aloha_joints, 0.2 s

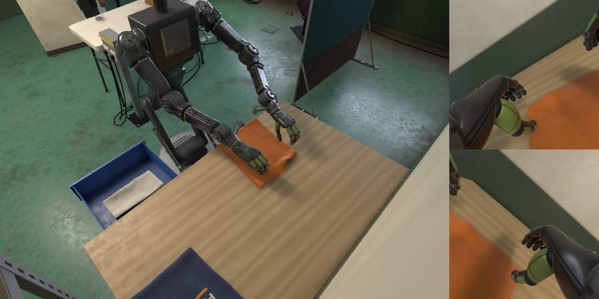R joints 46 -4 -9 43 5 -24 -1, 754 -106 878, 46 7 -88, 87 15 47, 59, tips 15 10 124, 21 84 125, 4 84 126, -13 84 122, -28 86 109. L joints 57 17 -70 51 4 -27 72, 733 110 871, 43 -15 -89, -90 0 -44, 58, tips 15 -10 124, 21 -84 126, 4 -83 125, -13 -84 122, -27 -86 109. Torso joints 476. Base. Camera 1214 -682 1849, -50 42 -76, 68 73 -5
[0.995, 0.290, -1.216, 0.895, 0.078, -0.468, 1.256, 0.61, 0.015, -0.010, 0.124, 0.021, -0.084, 0.126, 0.004, -0.083, 0.125, -0.013, -0.084, 0.122, -0.027, -0.086, 0.109, 0.811, -0.065, -0.165, 0.742, 0.081, -0.418, -0.021, 0.61, 0.015, 0.010, 0.124, 0.021, 0.084, 0.125, 0.004, 0.084, 0.126, -0.013, 0.084, 0.122, -0.028, 0.086, 0.109, 0.476, 0.000, 0.000, 0.000]

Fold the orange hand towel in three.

[1.035, 0.314, -1.273, 0.936, 0.169, -0.508, 1.241, 0.61, 0.015, -0.010, 0.124, 0.021, -0.084, 0.126, 0.004, -0.084, 0.126, -0.012, -0.084, 0.121, -0.027, -0.085, 0.110, 0.787, -0.050, -0.191, 0.830, 0.057, -0.511, 0.069, 0.61, 0.015, 0.010, 0.124, 0.021, 0.084, 0.125, 0.004, 0.084, 0.126, -0.013, 0.084, 0.122, -0.028, 0.086, 0.109, 0.476, 0.000, 0.000, 0.000]
